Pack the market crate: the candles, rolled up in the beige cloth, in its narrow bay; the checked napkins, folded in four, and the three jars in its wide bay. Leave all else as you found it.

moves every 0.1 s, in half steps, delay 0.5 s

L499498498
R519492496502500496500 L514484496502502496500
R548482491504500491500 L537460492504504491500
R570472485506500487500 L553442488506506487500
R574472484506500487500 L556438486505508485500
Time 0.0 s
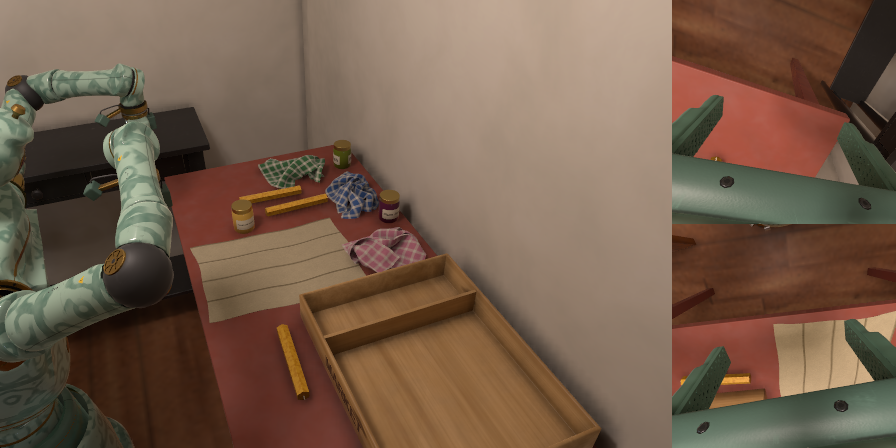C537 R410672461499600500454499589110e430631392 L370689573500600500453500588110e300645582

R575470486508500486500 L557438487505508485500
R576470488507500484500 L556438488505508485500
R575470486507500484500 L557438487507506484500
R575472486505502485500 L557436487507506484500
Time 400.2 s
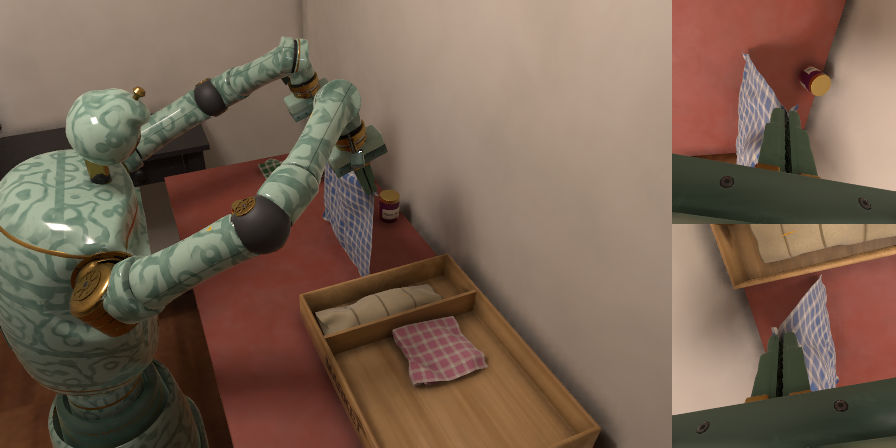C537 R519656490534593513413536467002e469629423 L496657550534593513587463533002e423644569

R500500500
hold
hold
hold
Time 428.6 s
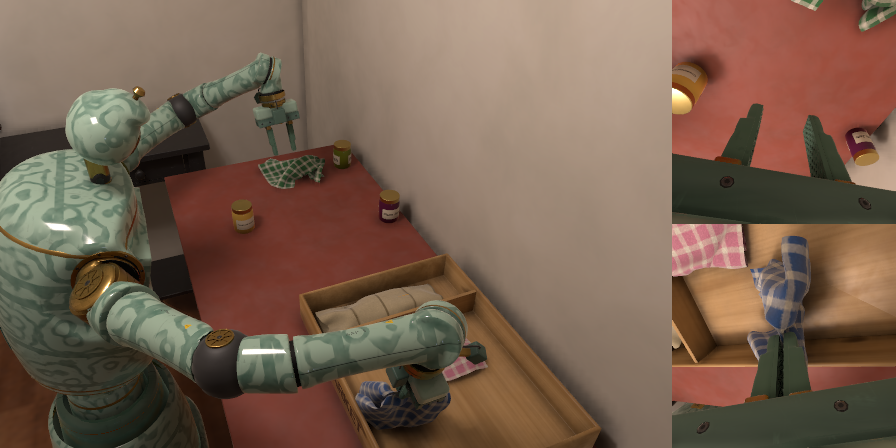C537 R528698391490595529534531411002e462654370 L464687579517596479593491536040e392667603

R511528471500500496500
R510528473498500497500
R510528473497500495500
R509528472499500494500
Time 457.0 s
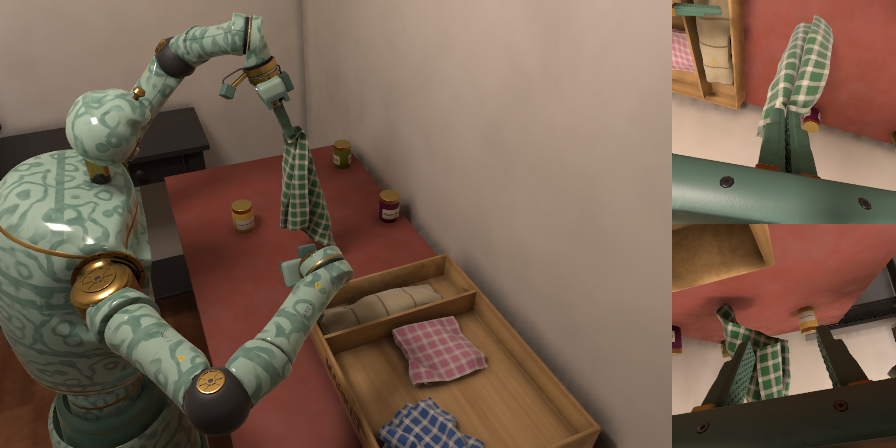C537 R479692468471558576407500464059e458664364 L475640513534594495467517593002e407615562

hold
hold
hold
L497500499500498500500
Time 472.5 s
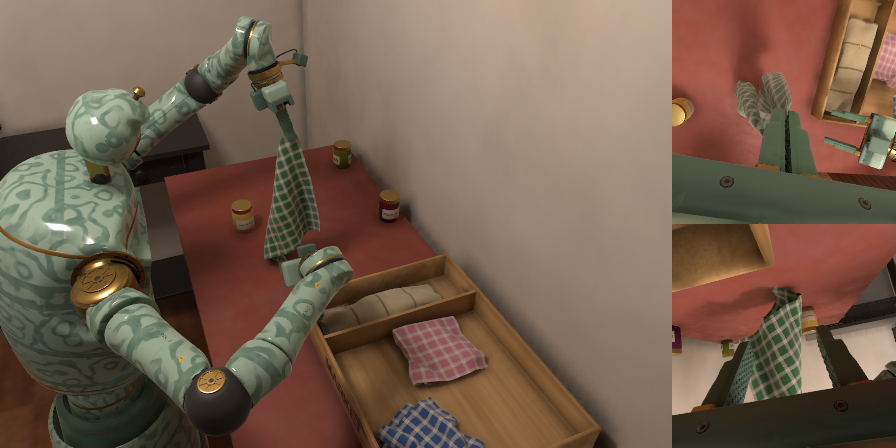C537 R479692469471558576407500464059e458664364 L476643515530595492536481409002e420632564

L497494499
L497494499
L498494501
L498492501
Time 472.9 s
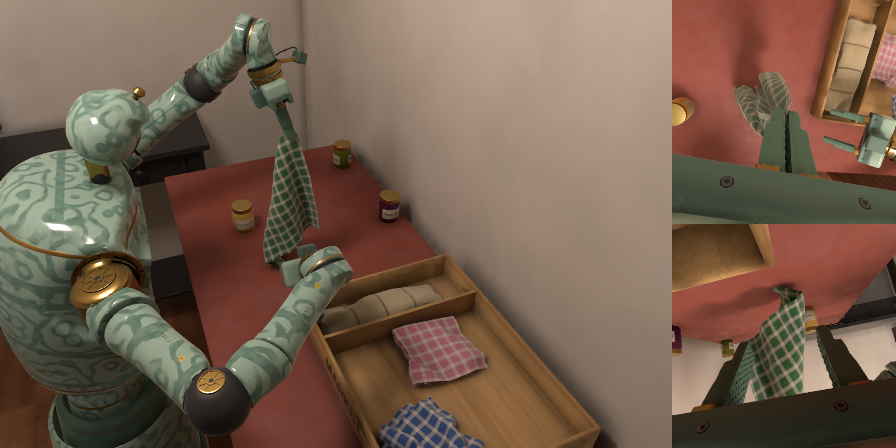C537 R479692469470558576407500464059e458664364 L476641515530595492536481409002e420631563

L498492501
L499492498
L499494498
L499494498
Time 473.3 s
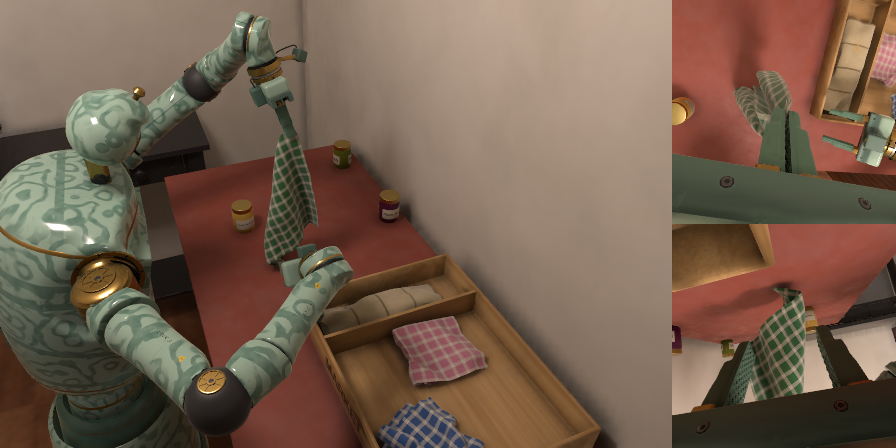C537 R479692469471558576407500464059e458664364 L476640515530595492536481409002e420630563

L498494501
hold
hold
hold
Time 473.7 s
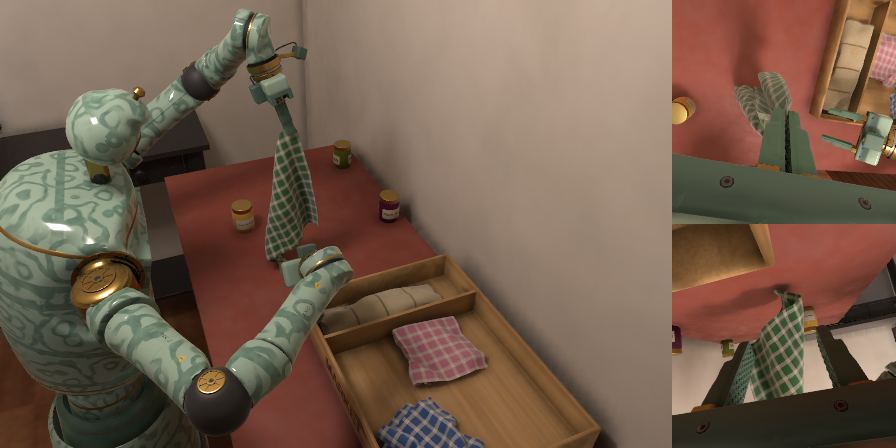C537 R479692469471558576407500464059e458664364 L476639515530595492536481409002e419629562

hold
L497486499499500498500
L497472499500500496500
L497466499499500494500
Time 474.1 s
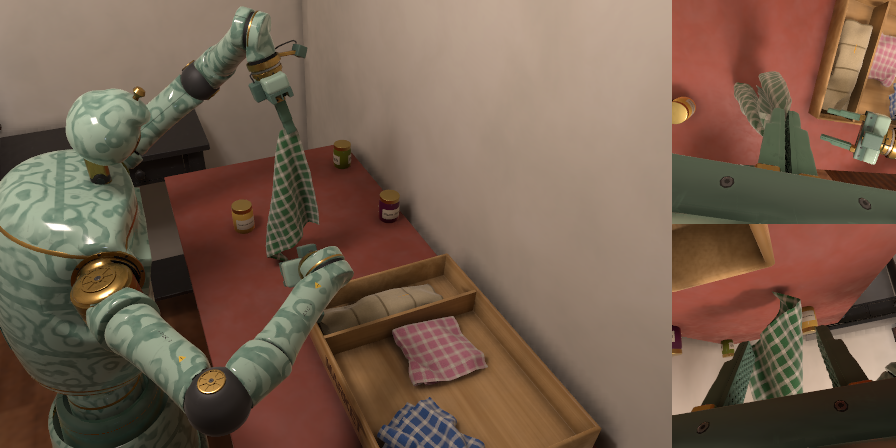C537 R479692469470558576407500464059e458664364 L476638515530595492536481409002e419629562

L499466498499500494500
L500468500499500494500
L499470498499500494500
L497480499500500496500
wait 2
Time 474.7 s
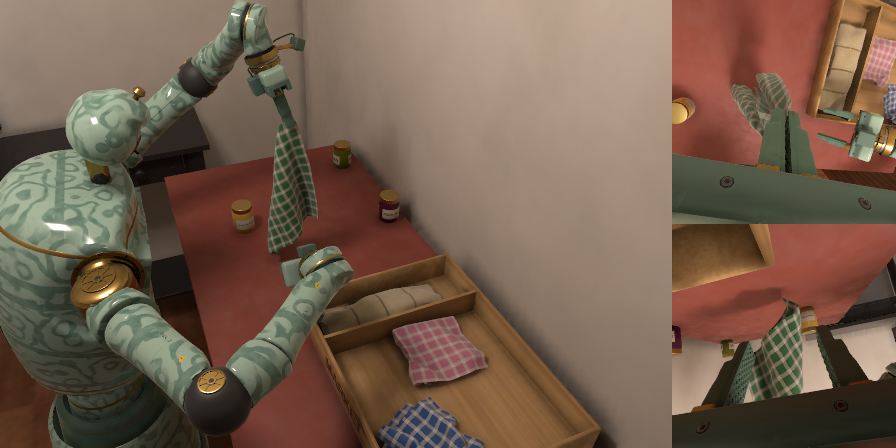C537 R479692469471558576407500464059e458664364 L475633515533594491535479409002e418626560

hold
hold
hold
hold
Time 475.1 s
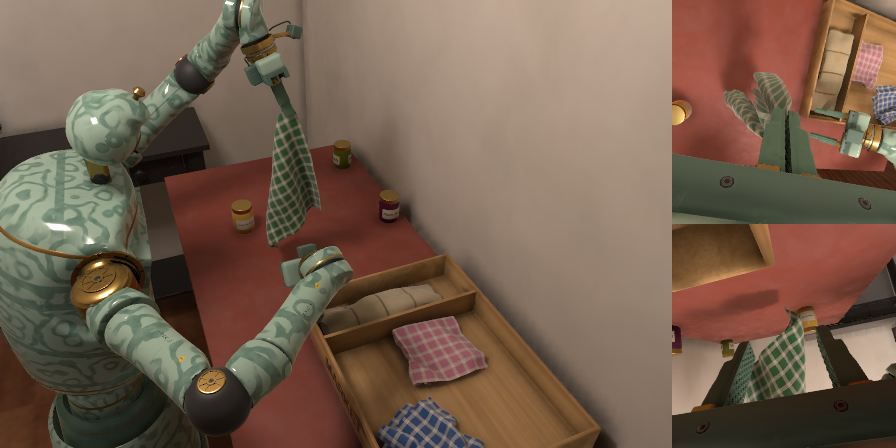C537 R479692469471558576407500464059e458664364 L475628515536593491535478409002e417624559

hold
hold
hold
hold
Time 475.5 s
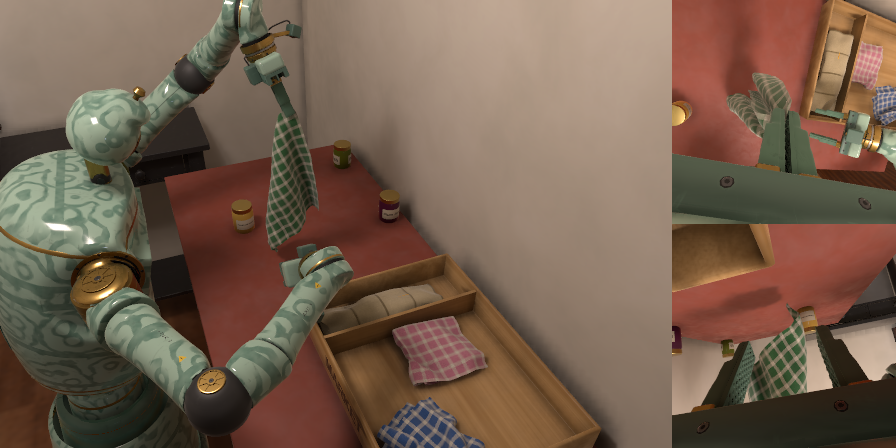C537 R479692469470558576407500464059e458664364 L476628515536593491535478409002e417624559

hold
hold
hold
hold
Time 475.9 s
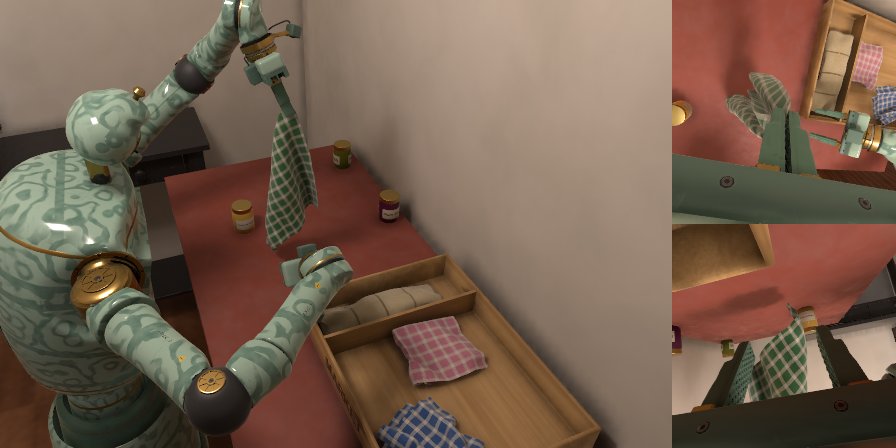C537 R479692469471558576407500464059e458664364 L476628515536593491535478409002e417624559

hold
hold
hold
hold
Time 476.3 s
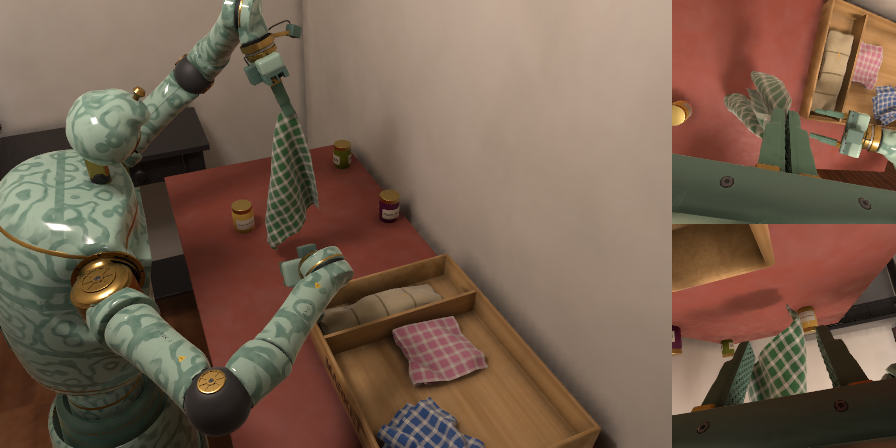C537 R479692469471558576407500464059e458664364 L476628515536593491535478409002e417624559

hold
hold
hold
hold
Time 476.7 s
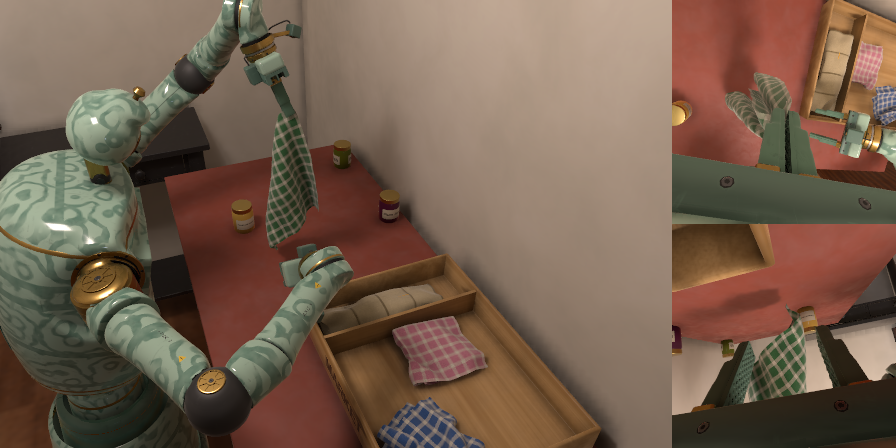C537 R479692469471558576407500464059e458664364 L476628515536593491535478409002e417624559

hold
hold
hold
hold
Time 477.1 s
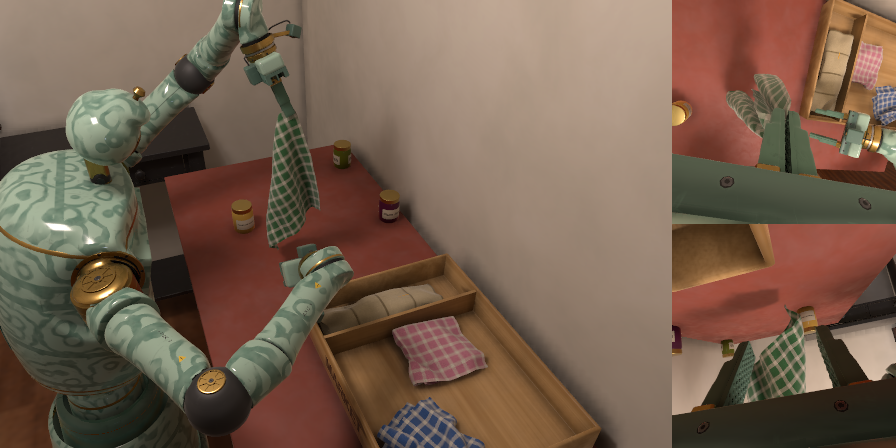C537 R479692469470558576407500464059e458664364 L476628515536593491535478409002e417624559

hold
hold
hold
hold
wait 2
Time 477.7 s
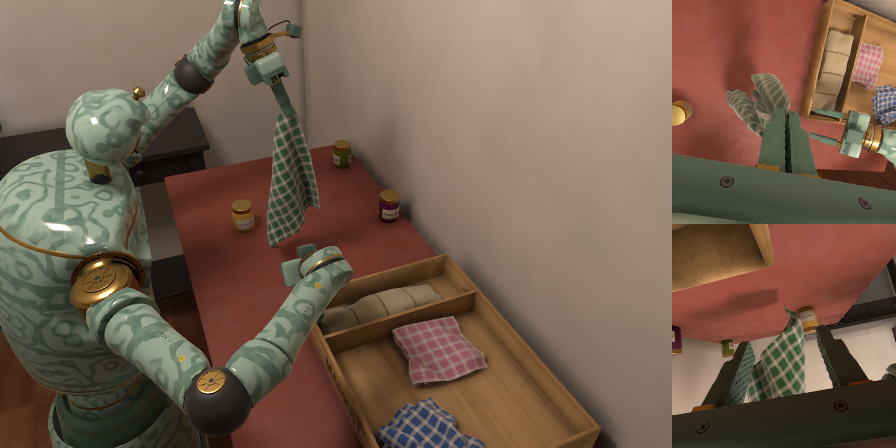C537 R479692469471558576407500464059e458664364 L476628515536593491535478409002e417624559

hold
hold
hold
hold
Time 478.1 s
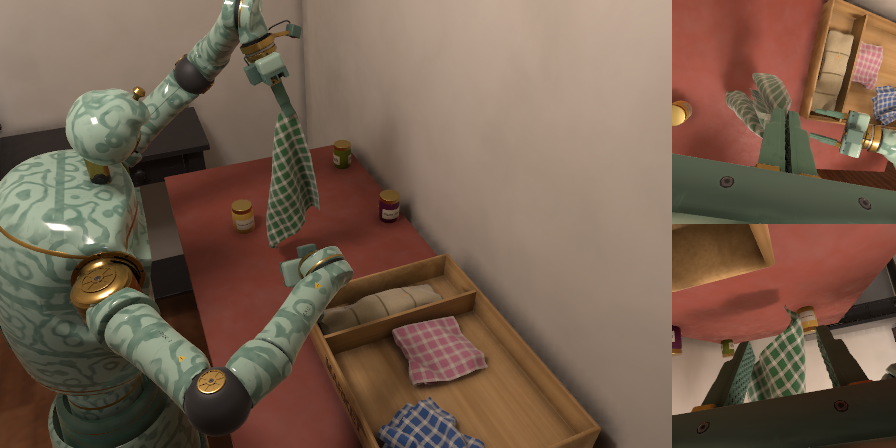C537 R479692469471558576407500464059e458664364 L476628515536593491535478409002e417624559

hold
L500498500499498498500
L500498500497496499500
L498498501497494499500
L497498499497492502500
L497498499497490502500
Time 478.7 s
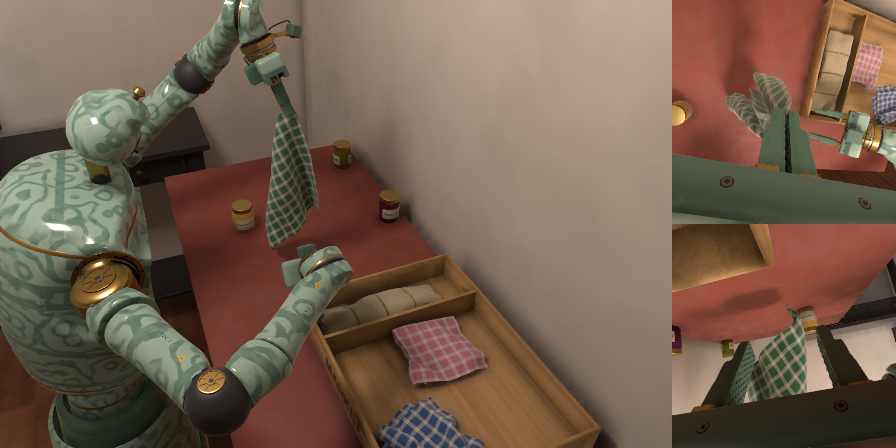C537 R479692469470558576407500464059e458664364 L476628515536593491535478409002e417624559

L499500498496488500500
L500500500494484501500
L498500501492482502500
L497498499492478502500
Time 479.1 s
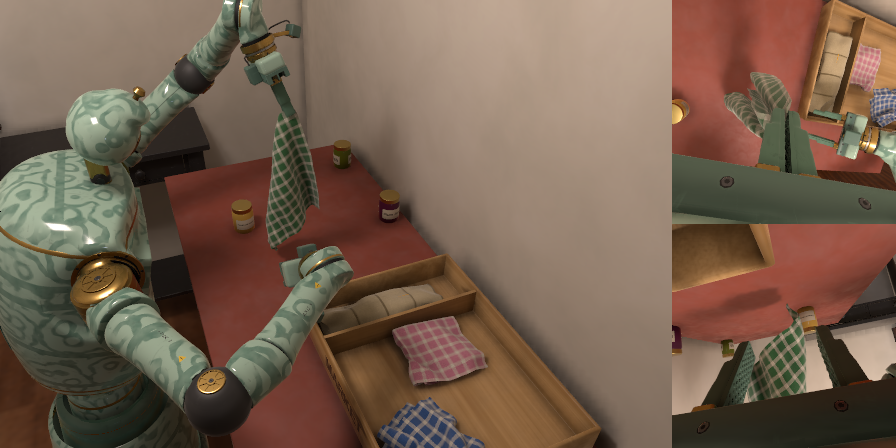C537 R479692469470558576407500464059e458664364 L476628515537593491538476411002e417623559

L497498499489474502500
L497498499488470503500
L498498501488468503500
L500498500486464504500
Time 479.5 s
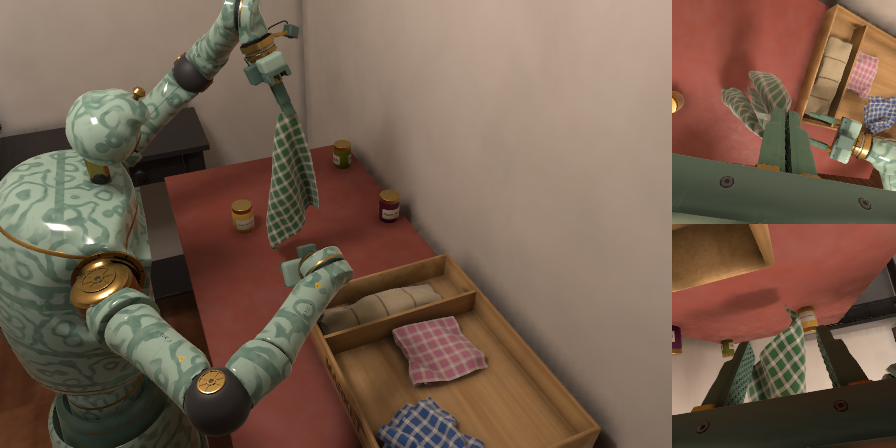C537 R479692469470558576407500464059e458664364 L476628515536593491547473416002e416623559

L500498500484460505500
L497498499483458503500
L498500501483456503500
L498500501481454504500
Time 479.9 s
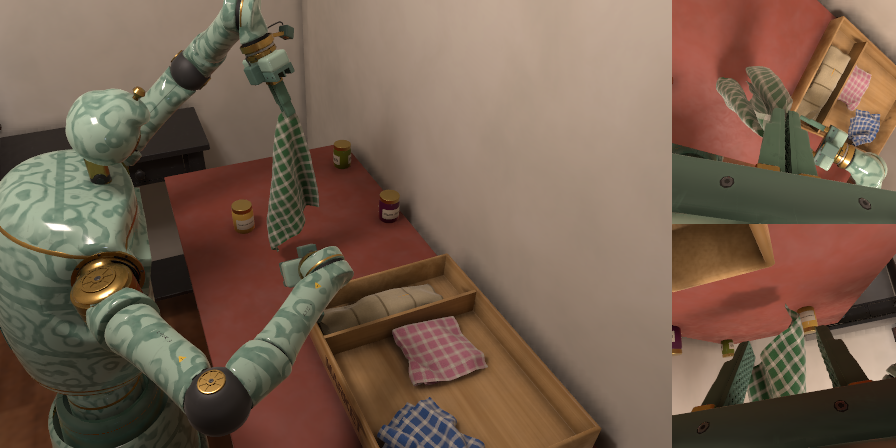C537 R479692469470558576407500464059e458664364 L476628515536593491563468429002e414621560

L499498498480454505500
L499498498480454505500
L497498499481452504500
L498500501482452506500
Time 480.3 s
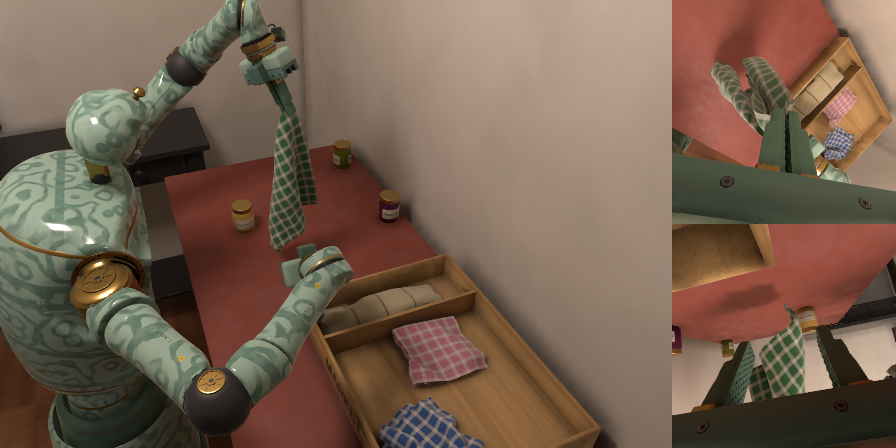C537 R479692469470558576407500464059e458664364 L476628515537593491581463454002e412618560

L498498501482454506500
L497498499483458503500e499496498
L498498501483460503500
L498500501486462504500e503502501
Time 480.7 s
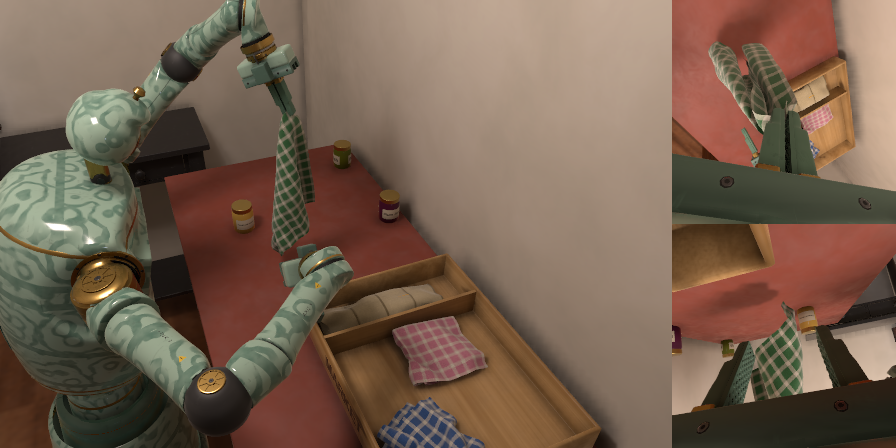C537 R479692469470558576407500464059e458664364 L476628515537593490592463488002e409616560

L498498501486466504500
L499498498488470503500
L499498498488472503500e499500498
L497500499490476503500
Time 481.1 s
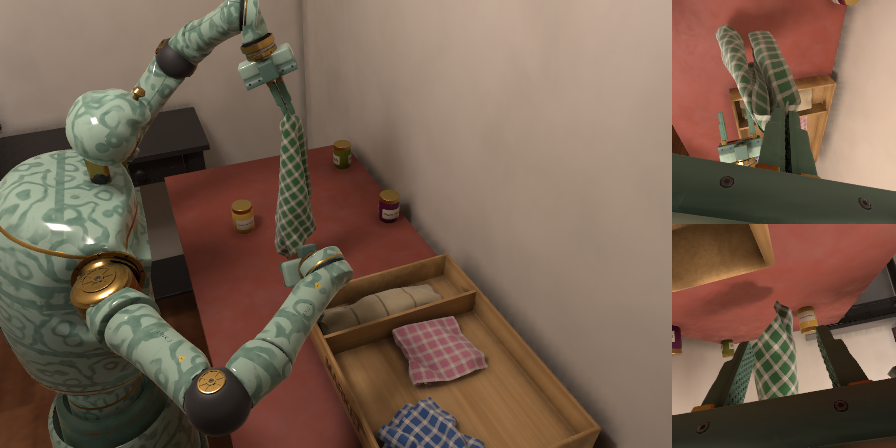C537 R479692469470558576407500464059e458665364 L476628515537593491591466523002e408615560

L498500501492478502500e507506500
L498498501494482501500
L497498499496486500500
L499500498496490500500
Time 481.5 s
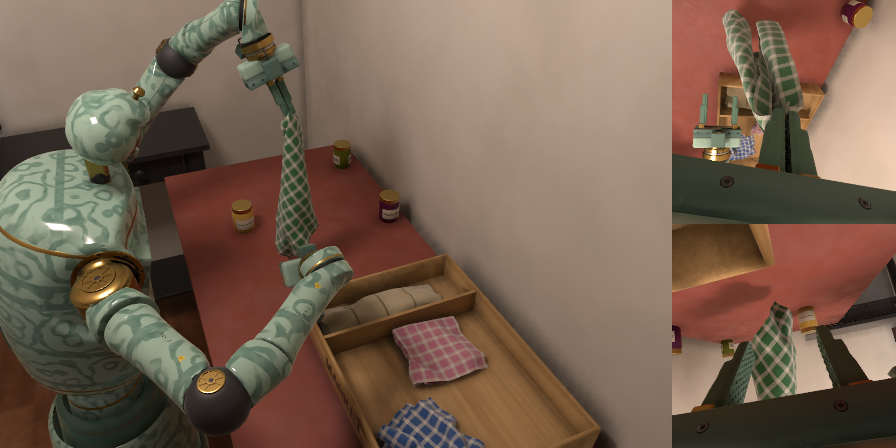C537 R479692469471558576407500464059e458664364 L476628515537593491583472547002e408614559

L500498500496492500500
L498498501497492502500
L498498501498494501500
L497500499500496500500
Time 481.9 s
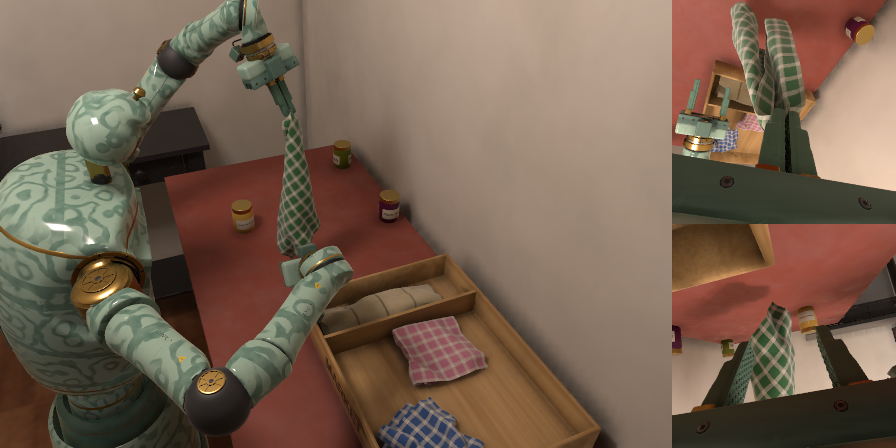C537 R479692469471558576407500464059e458665364 L476628515536593491576476561002e408615560

hold
hold
L500498500
hold
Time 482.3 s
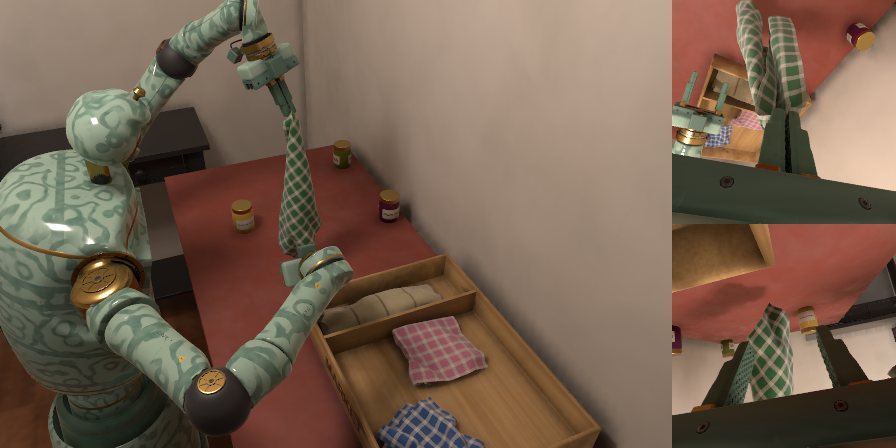C537 R479692469470558576407500464059e458665364 L476628515536593491572478566002e408614559

hold
hold
hold
hold
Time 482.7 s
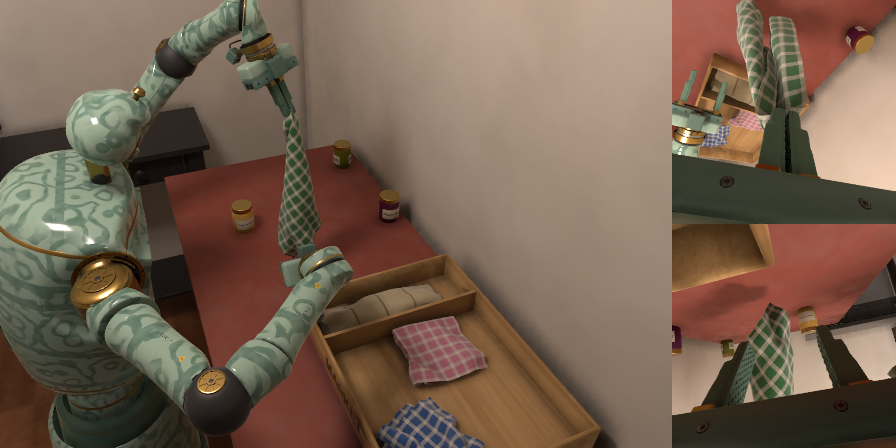C537 R479692469470558576407500464059e458665364 L476628515536593491571478567002e408614559

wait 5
R501500502
R505500504
R506500506
R506500506
R506500506
R506500506
R507500508 L497498499500502500500
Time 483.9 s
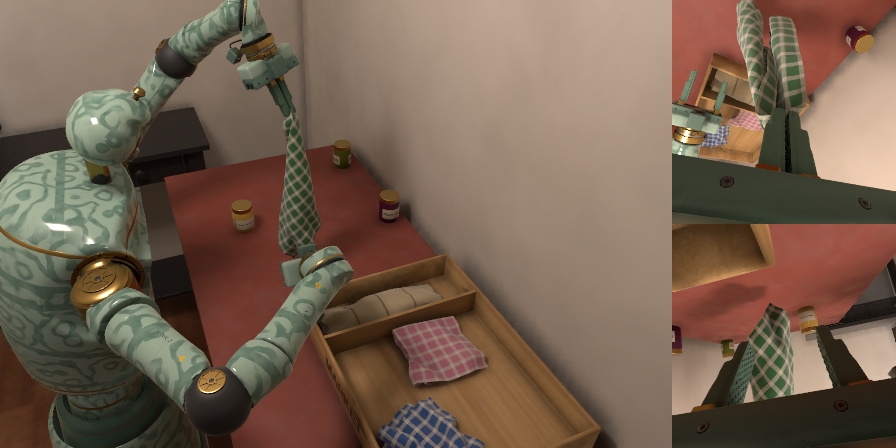C537 R480692469471558576407500464059e459665365 L476628515536593491571478566002e408614559

R506500506
R506500506
R507500505
R507500505
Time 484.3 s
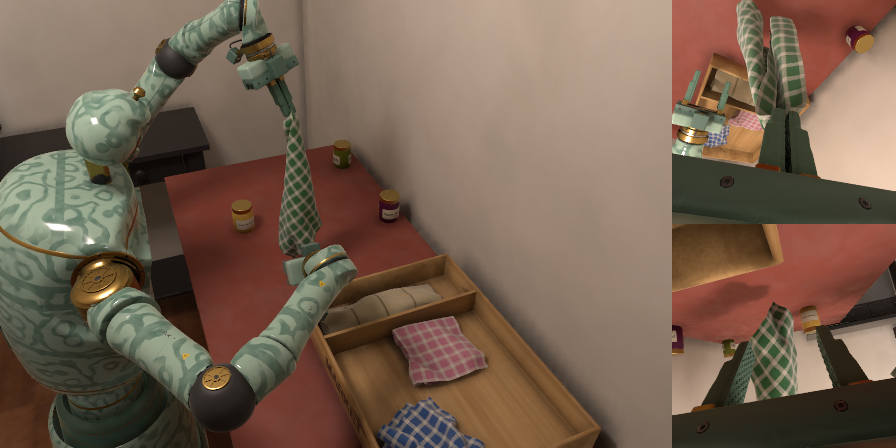C537 R481692470470558576407500464059e460665366 L476628515536593491571478566002e408614559

R506500506
R506500506
R506500506
R506500506
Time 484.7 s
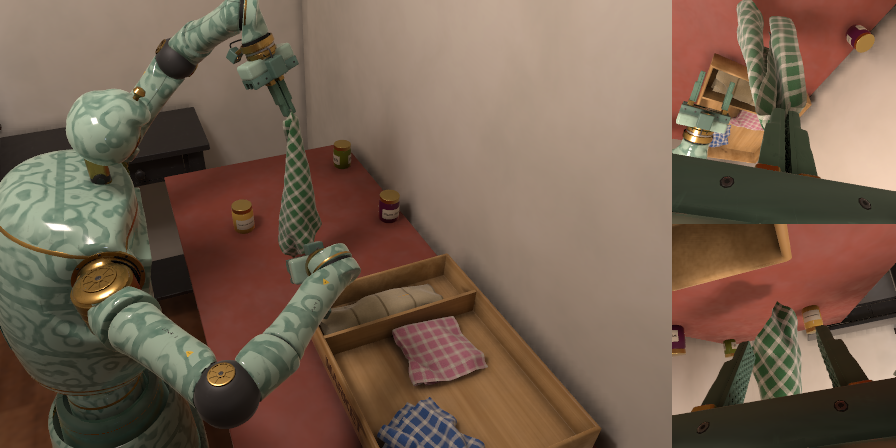C537 R483692472470558576407500464059e461665368 L476628515536593491572478566002e408614559

R506500506
R506500506 L498500501500502500500
R506500506
R506500506
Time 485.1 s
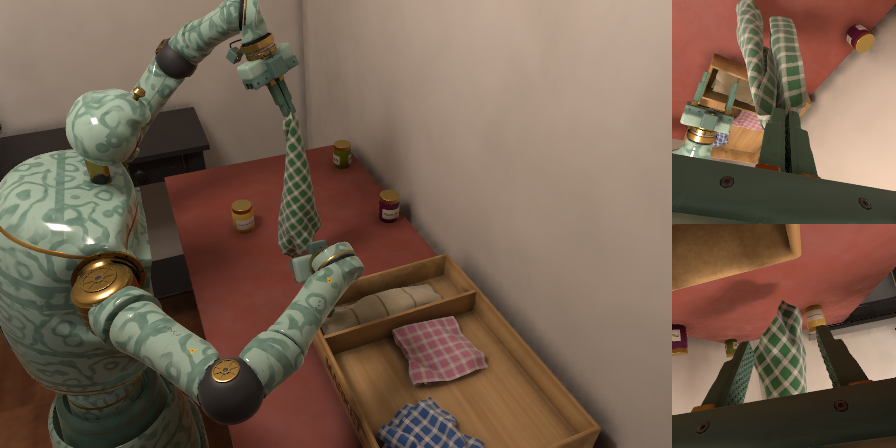C537 R484693473470558576407500464059e463665369 L476628515536593491572478566002e408614559

R506500506
R506500506 L499498498
R506500506
R506500506 L499498498502500499500
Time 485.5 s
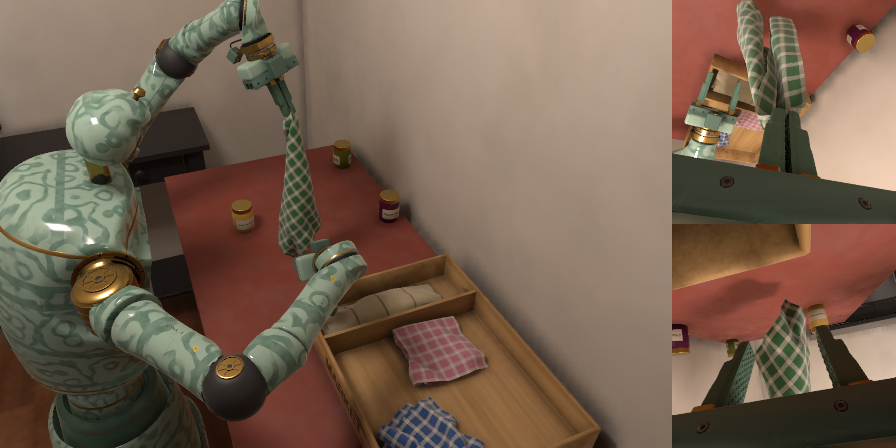C537 R486693474470558576407500464059e464665371 L476628515536593491573478565002e408615559

R506498506 L498498501502502499500
R504498502 L498498501502504499500
L498500501502506499500
L497500499503510498500
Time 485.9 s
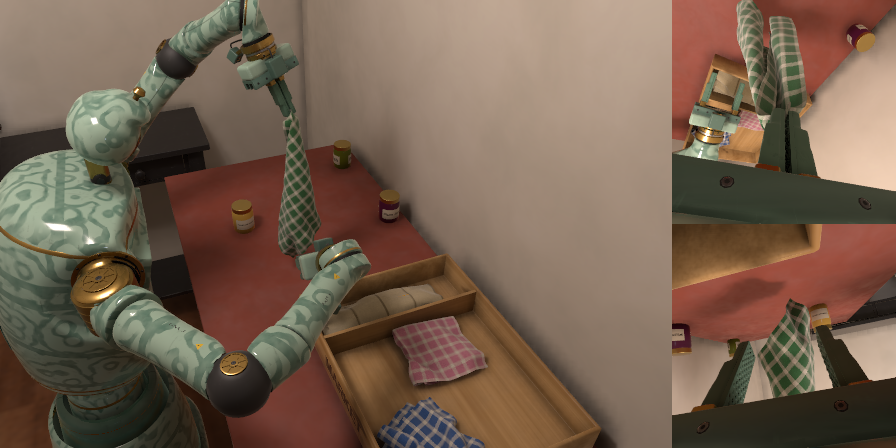C537 R487693475470558576407500464059e465665372 L476628515536593491573478565002e408614559

L497498499504512500500
L499498498506514499500
L499500498506516499500
L499500498508518498500
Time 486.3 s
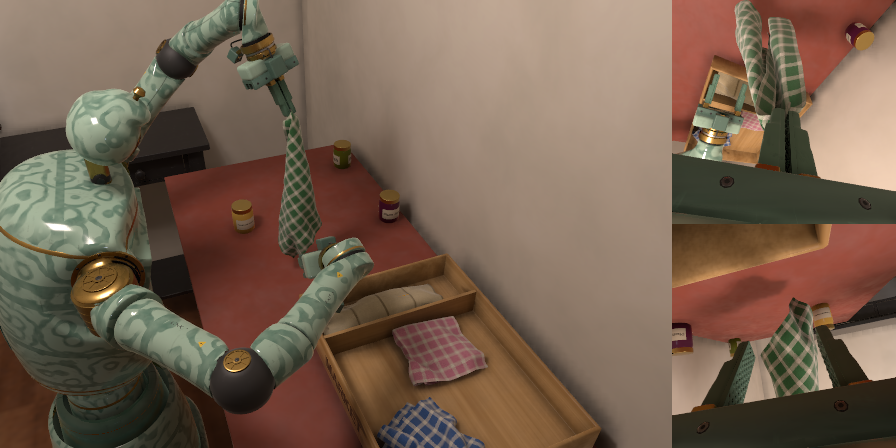C537 R488693476470558576407500464059e466665373 L476628515536593491574477563002e408615559

L498498501508522498500
L497498499510526497500
L498498501512530497500
L498500501514532496500
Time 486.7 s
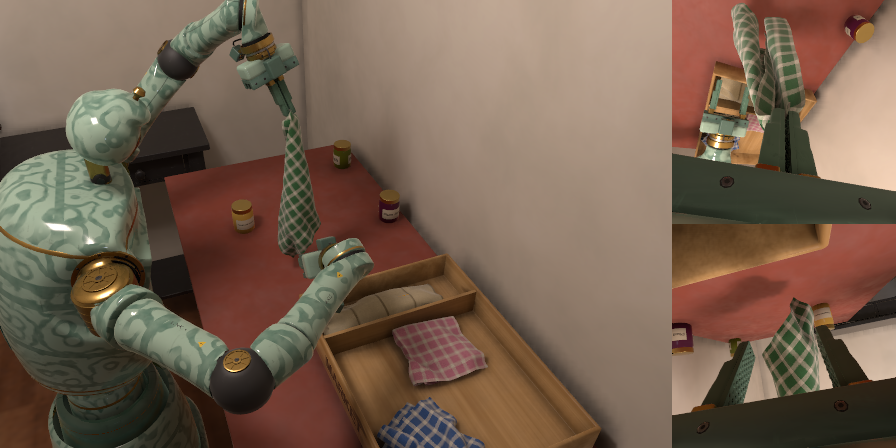C537 R488693476470558576407500464059e466665373 L476628515537593491580474554002e409615560

L499500498514536496500
L499498498514538496500
L499498498517542497500
L497500499519544496500
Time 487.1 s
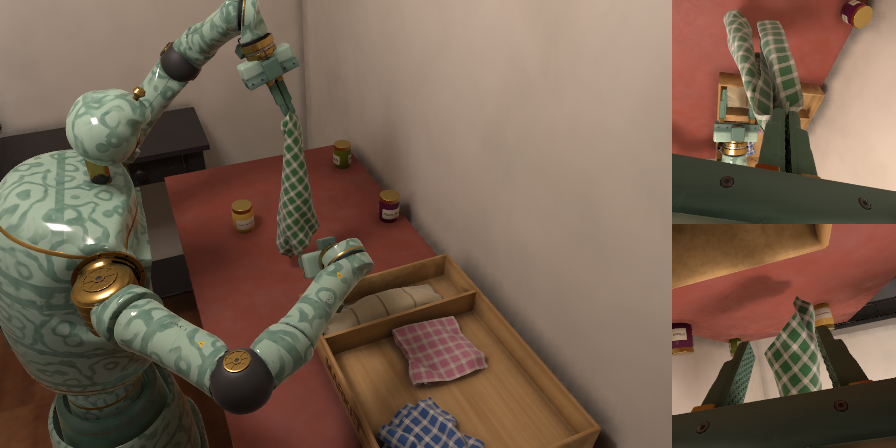C537 R488693476471558576407500464059e466665373 L476628515537593491587470540002e410616560

L497500499520548495500
L498498501519548496500
L500498500520550495500
L499498498520552495500
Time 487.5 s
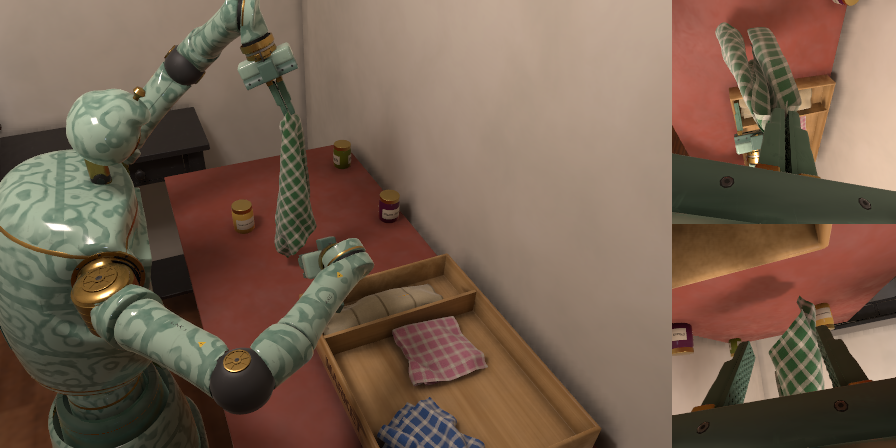C537 R488693476471558576407500464059e466665373 L476628515536593491593464508002e412619560

L497500499520554495500
L498500501520554495500
L498500501522552494500e504510502
L499498498522552494500e498502501
